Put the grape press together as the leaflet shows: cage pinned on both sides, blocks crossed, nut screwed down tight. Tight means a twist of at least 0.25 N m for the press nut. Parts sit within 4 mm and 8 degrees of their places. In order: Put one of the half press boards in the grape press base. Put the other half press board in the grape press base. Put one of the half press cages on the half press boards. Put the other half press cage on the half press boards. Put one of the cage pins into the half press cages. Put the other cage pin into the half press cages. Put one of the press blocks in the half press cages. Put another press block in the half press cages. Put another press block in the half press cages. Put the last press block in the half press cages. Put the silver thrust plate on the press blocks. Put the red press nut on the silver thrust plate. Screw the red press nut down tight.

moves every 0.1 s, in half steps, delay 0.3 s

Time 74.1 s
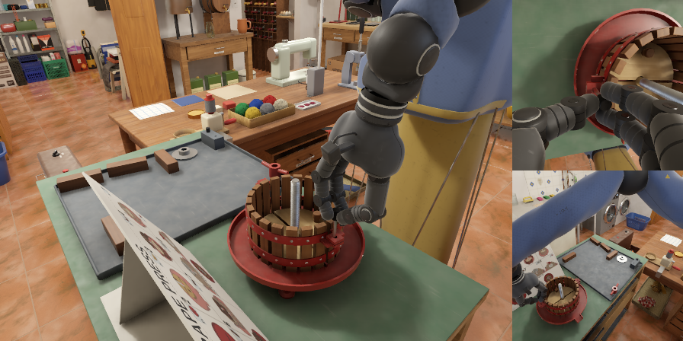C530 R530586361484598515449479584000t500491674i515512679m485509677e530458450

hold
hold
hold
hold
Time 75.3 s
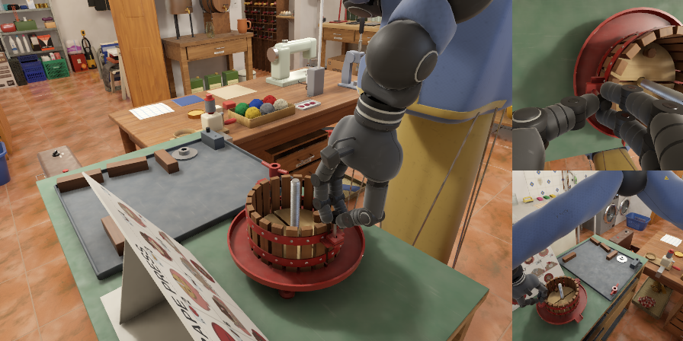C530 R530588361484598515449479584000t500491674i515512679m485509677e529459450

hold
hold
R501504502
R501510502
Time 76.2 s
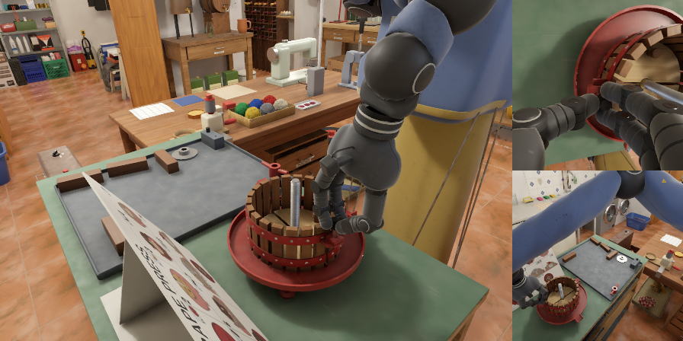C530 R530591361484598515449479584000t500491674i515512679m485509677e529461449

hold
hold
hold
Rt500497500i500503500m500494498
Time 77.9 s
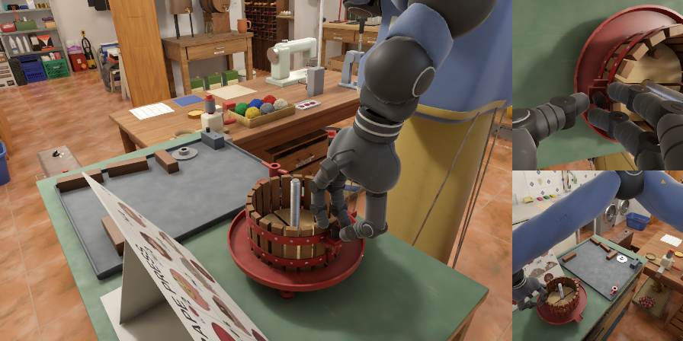C530 R530591361484598515449479584010t500478676i515521679m485500673e529461449

R501472502i500501500
R501458502
R502452503i500499500
R502466503i500499500
hold
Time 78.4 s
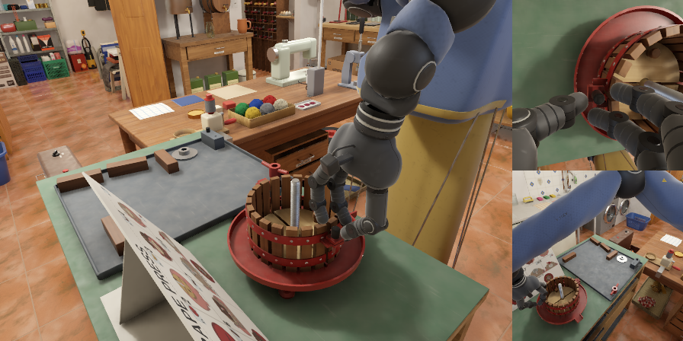C530 R530589361484598515449479584011t500478677i515523678m485500673e529460450

hold
hold
hold
hold
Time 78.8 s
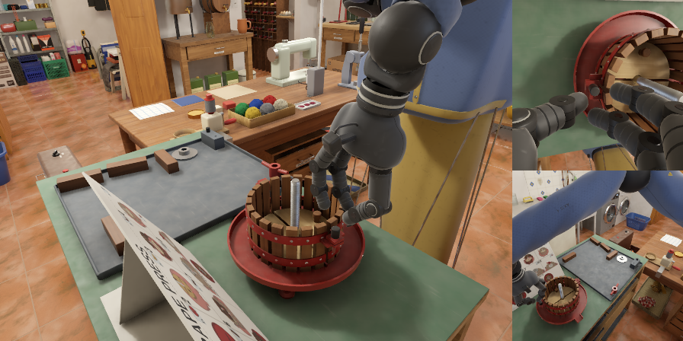C530 R530583361484598515449479584011t500478677i515523678m485500673e530456451

R499472508500502500500t500496500i500502500m500525505
R495452518500506500500
R487448548500512500500
R479460581500516500500
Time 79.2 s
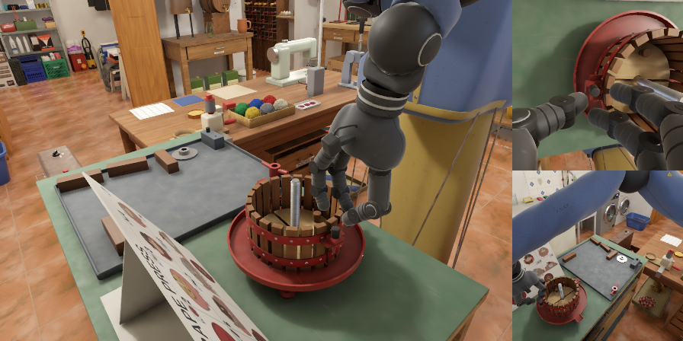C530 R530583361484598515449479584011t500478677i515523678m485500673e530456451

R467480606499518498500
R464500619500520497500e406482581
R462510623500524497500e408490582
R464510623500526497500
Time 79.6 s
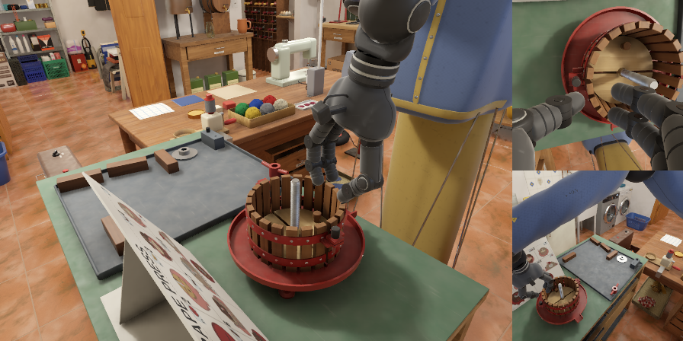C530 R528574370485598516456479587028t500474677i515524678m485524678e524449459

R464510623500526497500
R464512623503528498500
R462512623503530498500
R460512624500530497500e425510602
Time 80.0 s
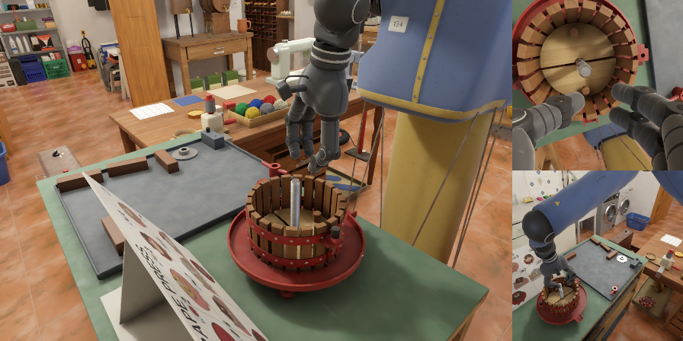C530 R520575395489598516470481593028t500474677i515524678m485525678e504445478

R458512620500530497500e428510607
R457510619502530499500e436514607
R454512618502532499500e437518613
R451512615500532497500e443520616
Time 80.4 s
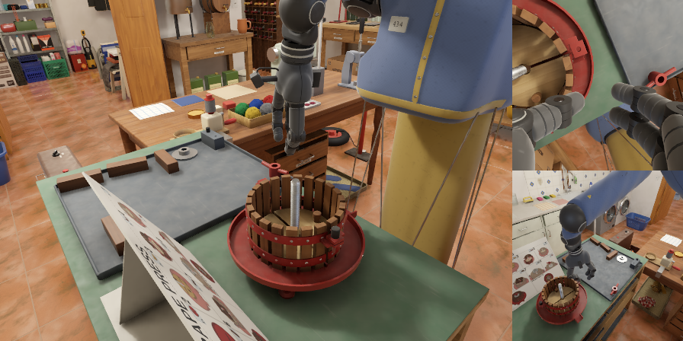C530 R512578420493598517489482598028t500474677i515524678m485525678e487446499

R449510615500532497500e448520620
R446510614500532497500e456522622
R445510612502532499500
R442510609500530500500
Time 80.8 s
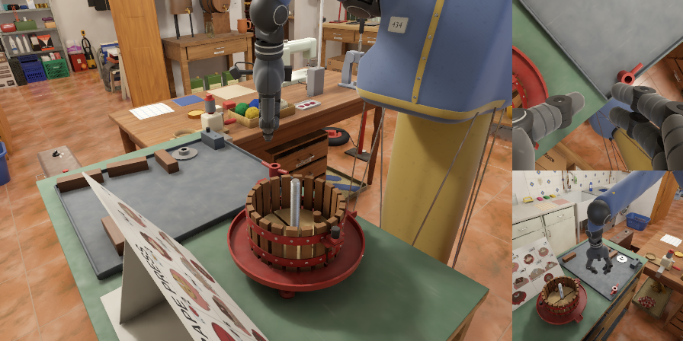C530 R503581445499598518511483598028t500474677i515524678m485525678e474448524

R438510610500530500500e474528633
R435510609499532498500e483528635
R434508608500530500500e490528632
R435508605500528500500e496532626
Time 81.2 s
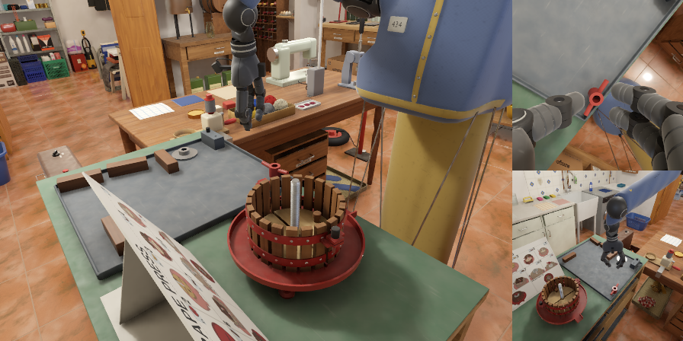C530 R491583469504599517532483593028t500474677i515524678m485525678e466453551

R432510604500528500500e500536625
R429510604500528500500e507536620
R427510605500528500500e513538618
R431510603501524502500e516538609
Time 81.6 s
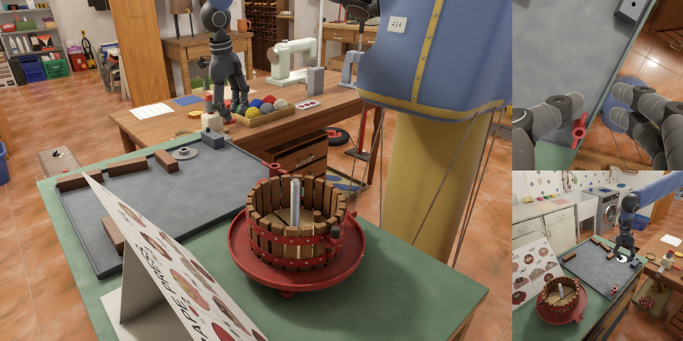C530 R477586492508599514552484584028t500474677i515524678m485525678e464459580

R429512604501522502500e519540607
R434520598500522503500e521542595
R444542584501520502500e512548570
R459564560501516502500e503548542
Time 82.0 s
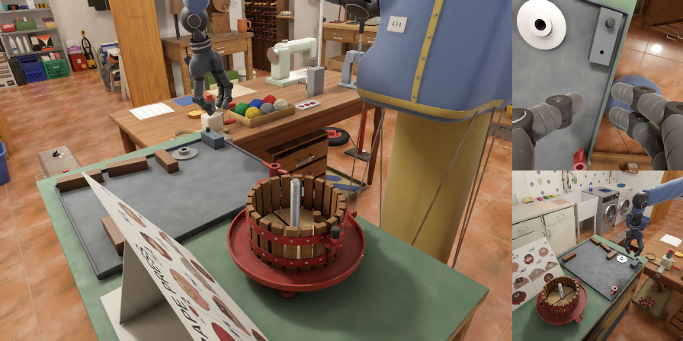C530 R462589514512599511567484572028t500474677i515524678m485525678e467466605

R477570531501510502500e494540516
R494558512501506502500e492530503
R500530500
hold
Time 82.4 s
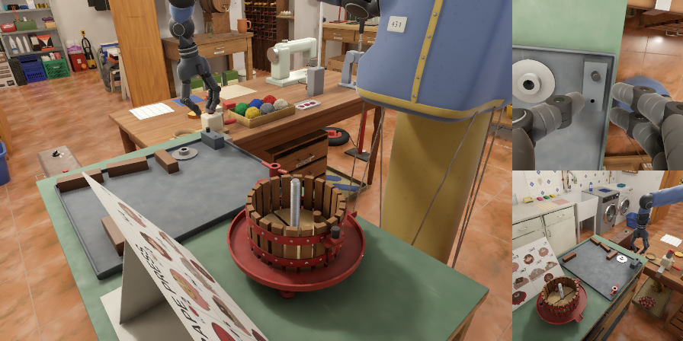C530 R451598531513599508577484562028t500474677i515524678m485525678e470475621

R504496499500500503500
hold
hold
hold
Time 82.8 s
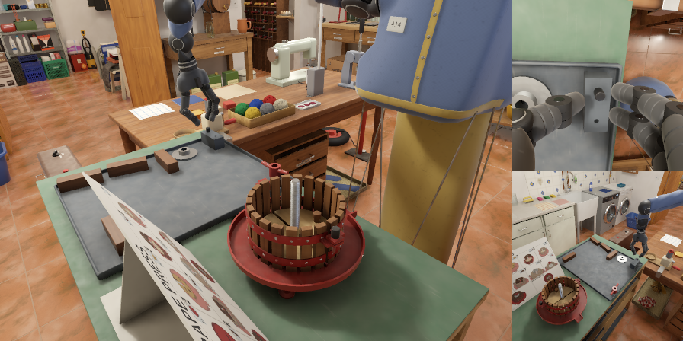C530 R449606533513599509578484560028t500474677i515524678m485525678e469479621

hold
R502496496
R504496495
hold
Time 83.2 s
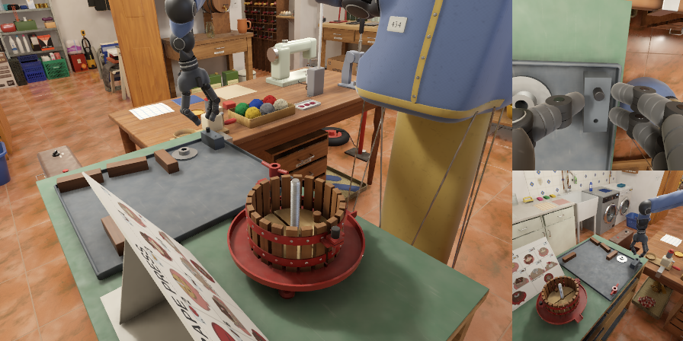C530 R450606533513599509579485560028t500474677i515524678m485525678e469479621

hold
hold
R507508500
R510518500499500498500
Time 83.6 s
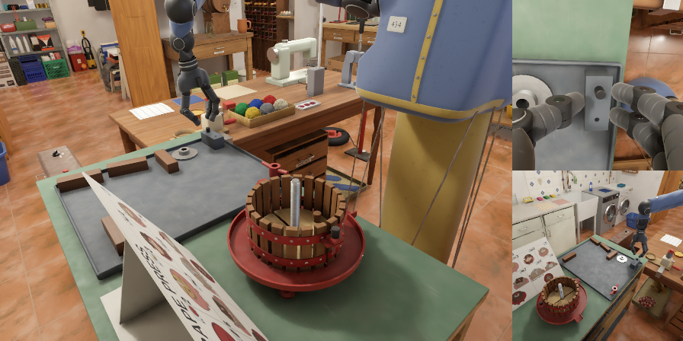C530 R450606533513599509579485560028t500474677i515524678m485525678e469479621

R511528502
R510532500
R507530500500502500500
R504522499
Re497518502
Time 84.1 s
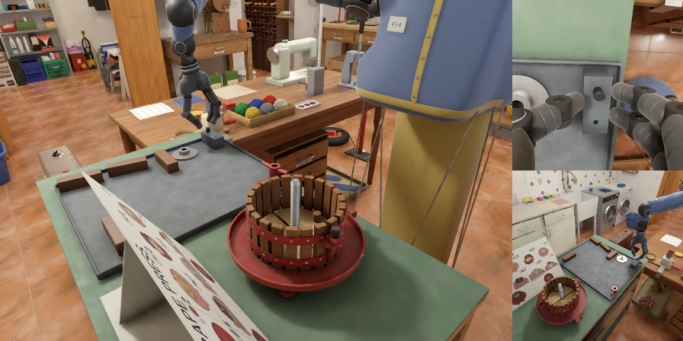C530 R451610533514599508578484560028t500474677i515524678m485525678e469481621

hold
R503498500
hold
hold
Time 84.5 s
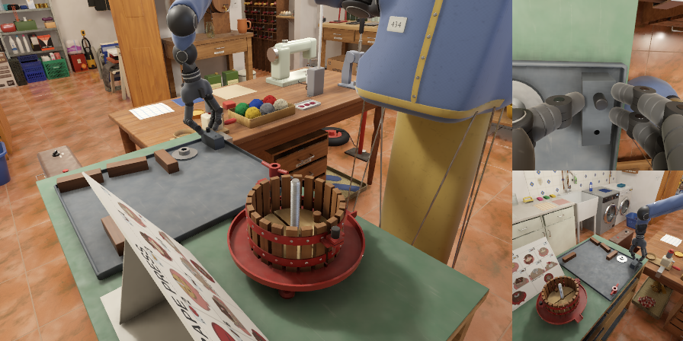C530 R451615533514599508579484559028t500474677i515524678m485525678e468484620

hold
hold
R503496500
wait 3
Rt500503501i500497501m500497501
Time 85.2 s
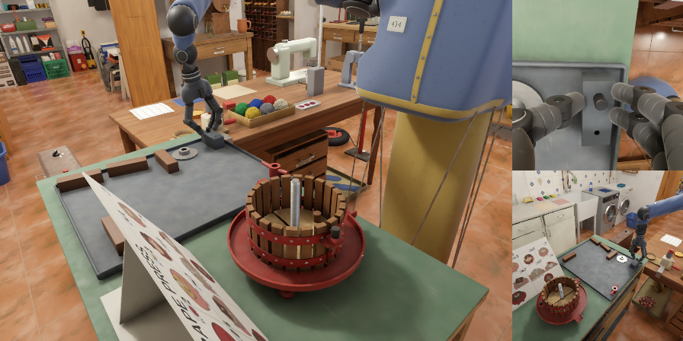C530 R451615533514599508579484559028t500474677i515524678m485525678e468484620

hold
Rt500503501
Rt500503501i500497500m500496500
Rt500504501i500496500m500496500
Rt500504500m500496499
Rt500506499i500496499m500495499
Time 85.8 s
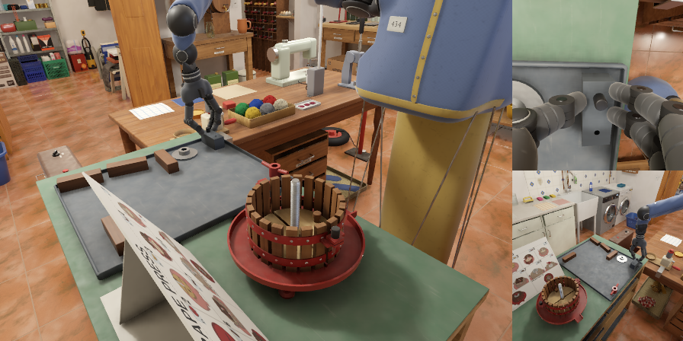C530 R451615533514599508579484559023t500476678i515522679m485522679e468484620

Rt500505499i500496499m500495499
R506498501i500496499m500496499
Ri500496499m500496499
Ri500496499m500496499
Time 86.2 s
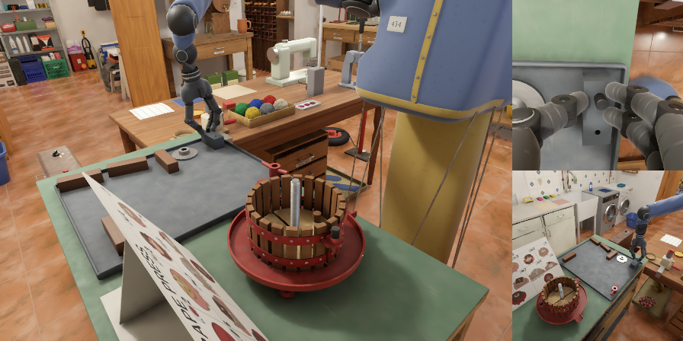C530 R451615533514599508579484559016t500478679i515517678m485517678e468484620

Ri500496499m500496499
Ri500496499m500496499
Ri500496499
Rm500497499
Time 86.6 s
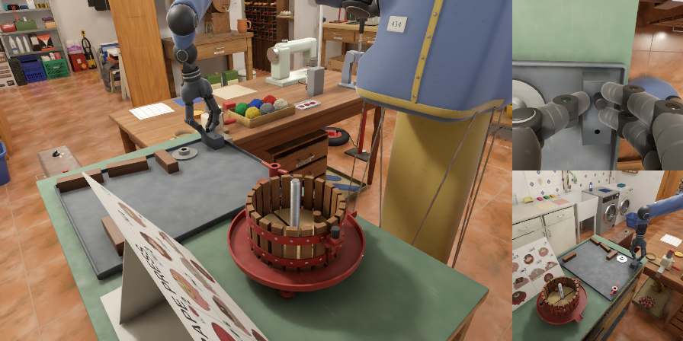C530 R451615533513599508579485559010t500480679i515513677m485512677e468484621

Ri500497500m500496499
R503498500
Ri500497500
R503498500i500496499
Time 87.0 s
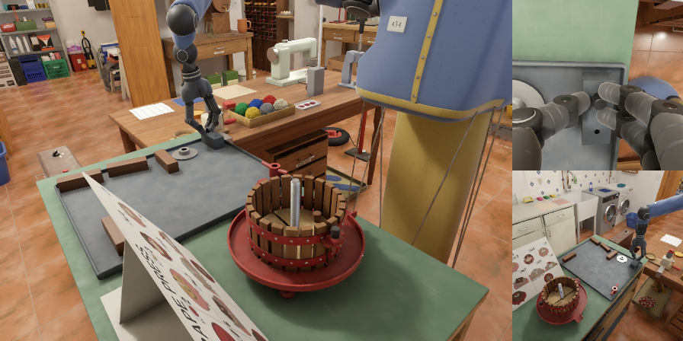C530 R451615533513599508579485559007t500480678i515510677m485509677e468484621

Ri500496498m500497499
hold
Rt500508498i500500499m500500499
Rt500509496
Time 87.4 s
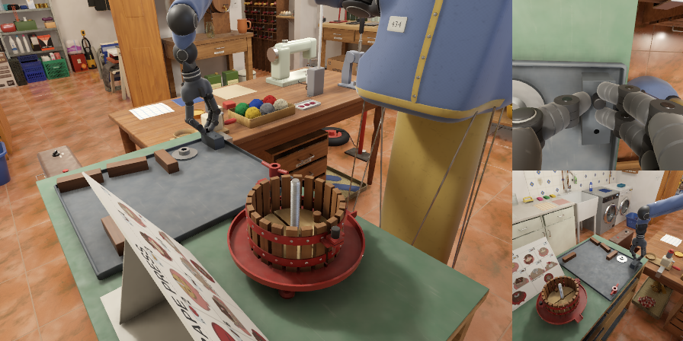C530 R451614533514599508579484559005t500481678i515509677m485508677e468484621

Rt500509496i500501499m500501499
Rt500509496
Rt500508497i500498499m500498500
Ri500497500
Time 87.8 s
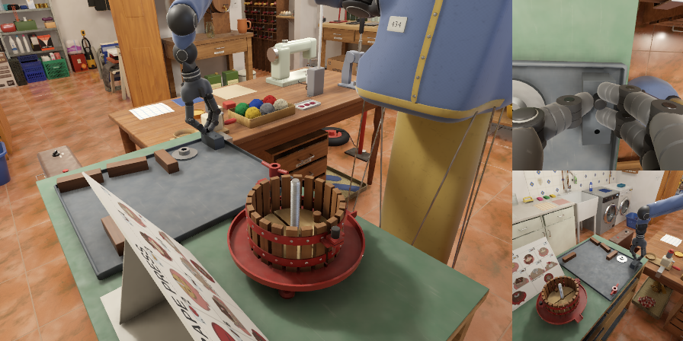C530 R451615533514599508579485559003t500484677i515509677m485509677e468484621

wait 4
R506476501
R506452501
R506426498500504500500i500499499
R510410486500508500500i500497499e511468505
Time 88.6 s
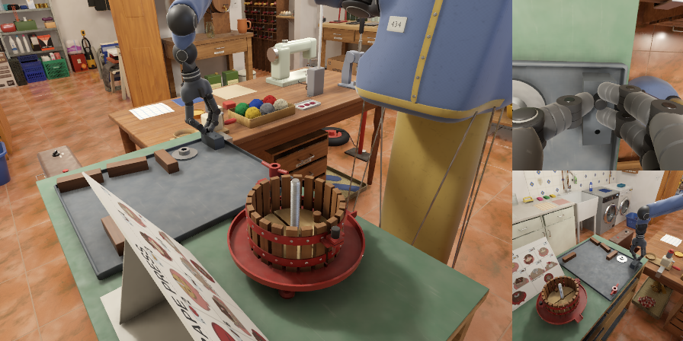C530 R451615533514599508579485560003t500484677i515509677m485509677e468484621

R522414455502518499500m500496499e501462480
R534430420502528499500m500495498e488464448
R544454396502536499500m500494498e478474427
R547474386500542497500e475482422
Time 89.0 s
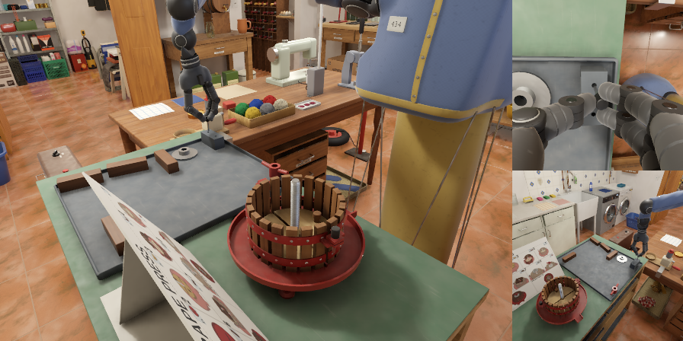C530 R452602532513599507581485557000t500487676i515510677m485510677e470480624

R550482384499544498500e476488421
R551482385499546498500e479492425
R553482384499550498500e480496423
R552482383497552500500e482500422
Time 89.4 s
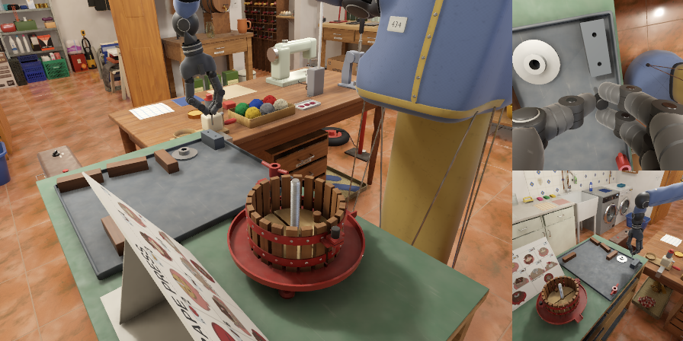C530 R459591512515599505592484536000t500487676i515510677m485509677e466473610

R552484383497552500500e483502421
R552482383497554500500e485504420
R552482383497554500500e488502418
R552482383497554500500e490504414
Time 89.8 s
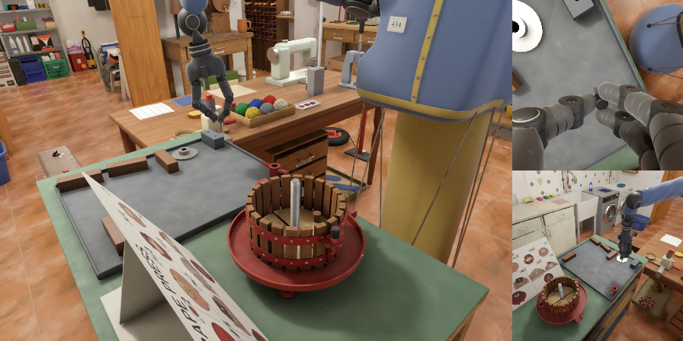C530 R469588488516599500599485502000t500487676i515510677m485508677e462470592

R552482383497552500500e494504409
R552482383497552500500e496508407
R552484383497550500500e501506401
R550484384497546500500e506504401
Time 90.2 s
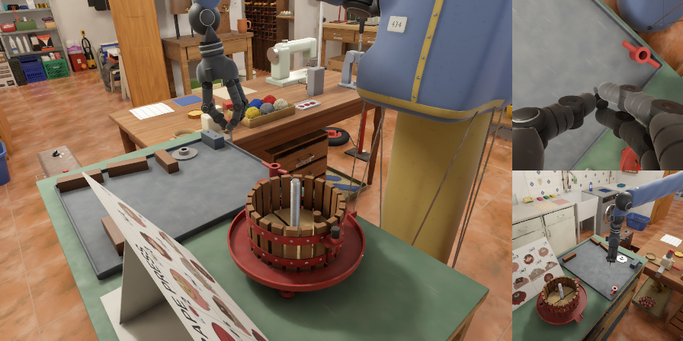C530 R479585464514599494593485465000t500487676i515510677m485508677e460469573

R552482383497544500500e509506395
R550482384497540500500e514506395
R547484393497534500500e518504401
R545488404499528498500e520506410
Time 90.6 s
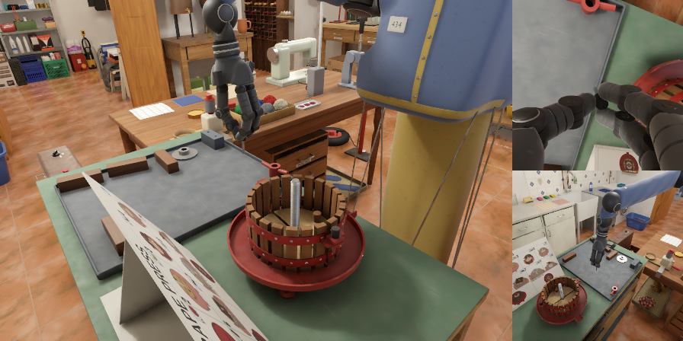C530 R488582439511599489574485435000t500487676i515510677m485508677e460469551

R530506435500518500500
R518520463498510501500
R508518487
hold
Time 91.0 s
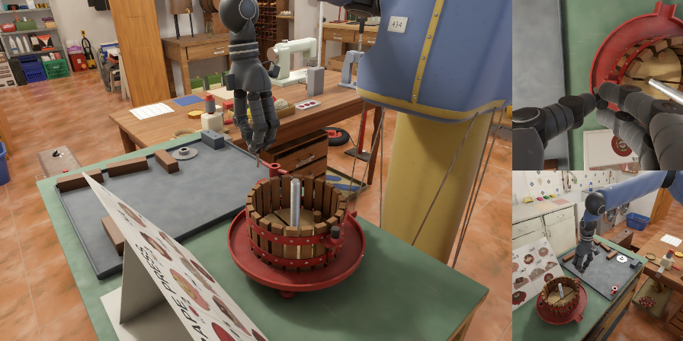C530 R497580417508599487555485418000t500487676i515510677m485508677e464469530

hold
hold
hold
R503498498
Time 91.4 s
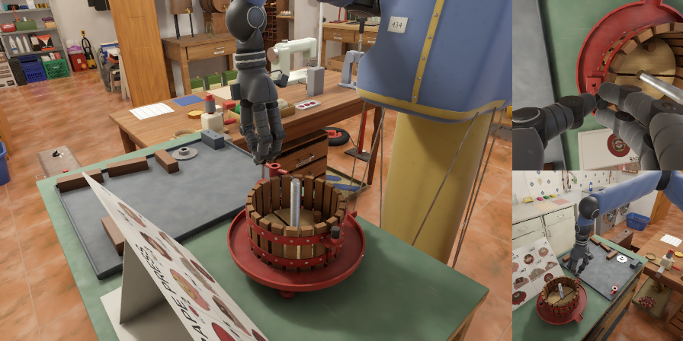C530 R499583412507599486552485416000t500487676i515510677m485508677e464471524

hold
R503498498
hold
R504498499
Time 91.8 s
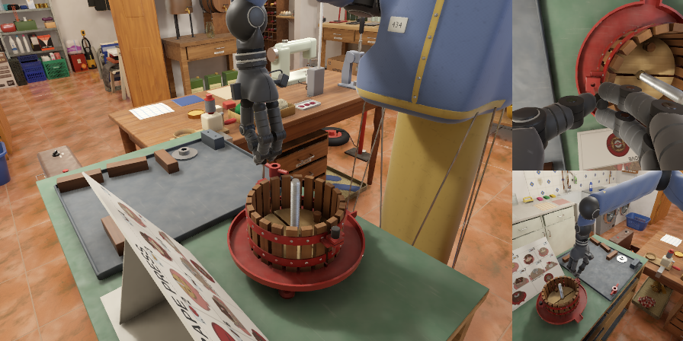C530 R499583411507599486552485416000t500487676i515510677m485508677e464471524

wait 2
R502502503500502497500
R501506504503502493500
R501506504
R501502502500500497500
R503502500
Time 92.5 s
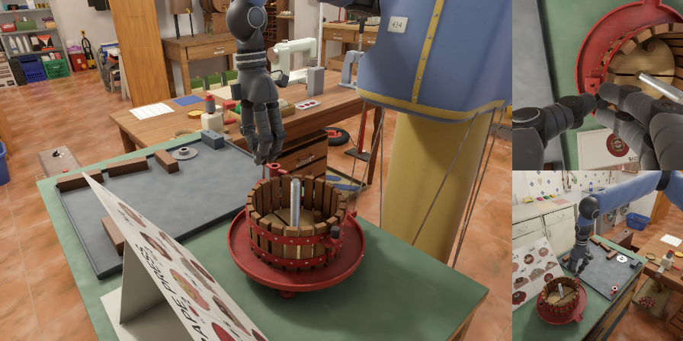C530 R499583411507599486552484416000t500487676i515510677m485508677e464471524

R503504500
R503506500
R503506498
hold
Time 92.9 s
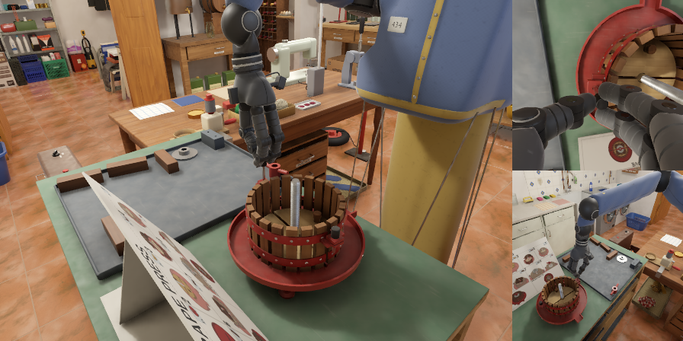C530 R499585412510599487551483415000t500487676i515510677m485508677e463473525

hold
hold
hold
hold
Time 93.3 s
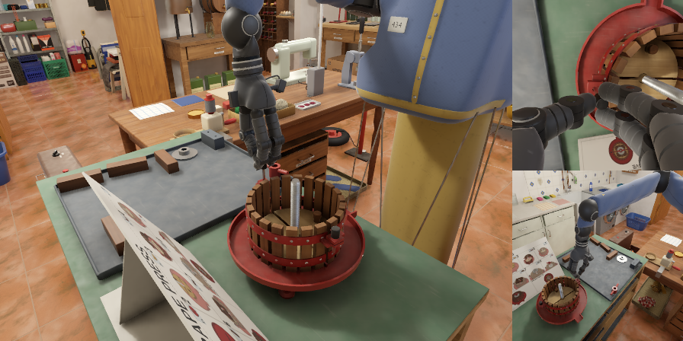C530 R499586412510599487551484415000t500487676i515510677m485508677e463474525

R504498502
hold
hold
R503496500
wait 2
R502502499
R502506499
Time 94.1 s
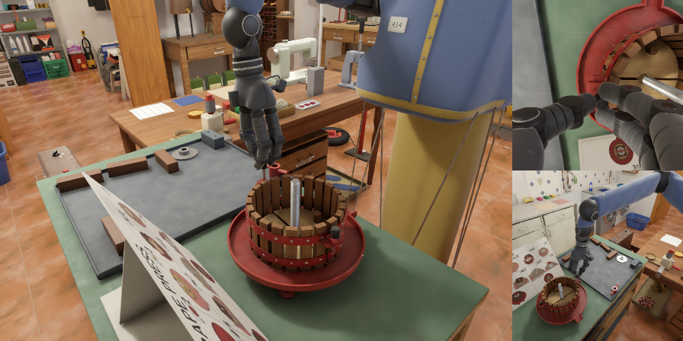C530 R499586412510599487551484415000t500487676i515510677m485508677e463474525

R503508500
R504508499
R504512499
R504514499
